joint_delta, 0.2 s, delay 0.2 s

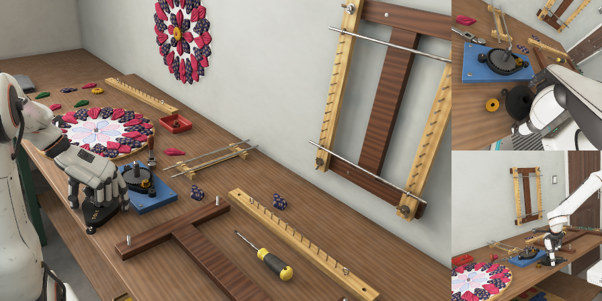R joints -67 2 122 -62 87 98, 336 310 821, -1 0 -100, 75 -66 -1, 79, tips 21 -2 176, 21 135 178, 9 62 106, -14 57 94, -30 56 85. Torso joints 335. Base. Camera 7 -564 1524, 57 65 -50, 77 -64 5

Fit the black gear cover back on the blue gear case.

R499499501500500501483t500511500i500490500m500500500r500501500l500500500
